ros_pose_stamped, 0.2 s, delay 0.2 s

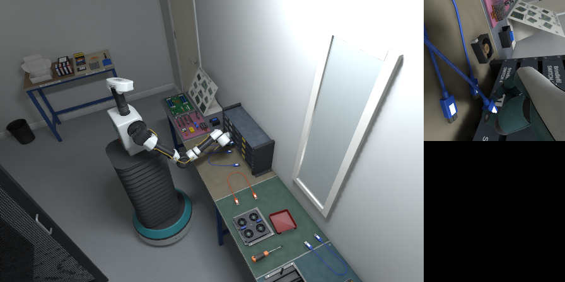R 612 -270 78, 58 -7 -81, 14 99 1, 6, tips 18 31 124, 16 60 125, 7 44 63, -10 42 56, -22 42 51. Base. Camera -240 -1477 1564, 35 62 -70, 83 -55 -6
pose: {position: {x: 0.6121, y: -0.2699, z: 0.0778}, orientation: {x: 0.069, y: 0.949, z: -0.017, w: 0.308}}
gripper: {position: 0.0063}
thumb: {thumb_x: 0.0181, thumb_y: 0.0310, thumb_z: 0.1240}
index: {index_x: 0.0159, index_y: 0.0600, index_z: 0.1252}
middle: {middle_x: 0.0065, middle_y: 0.0445, middle_z: 0.0632}
ring: {ring_x: -0.0099, ring_y: 0.0424, ring_z: 0.0562}
little: {little_x: -0.0217, little_y: 0.0416, little_z: 0.0511}
base: {forward: 0.0000, left: 0.0000, turn_left: 0.000}

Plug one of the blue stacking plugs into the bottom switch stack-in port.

pose: {position: {x: 0.6187, y: -0.2723, z: 0.0788}, orientation: {x: 0.071, y: 0.946, z: -0.019, w: 0.315}}
gripper: {position: 0.0000}
thumb: {thumb_x: 0.0191, thumb_y: 0.0630, thumb_z: 0.1100}
index: {index_x: 0.0221, index_y: 0.0284, index_z: 0.1094}
middle: {middle_x: 0.0065, middle_y: 0.0455, middle_z: 0.0622}
ring: {ring_x: -0.0106, ring_y: 0.0422, ring_z: 0.0565}
little: {little_x: -0.0213, little_y: 0.0416, little_z: 0.0511}
base: {forward: -0.0001, left: 0.0000, turn_left: 0.000}
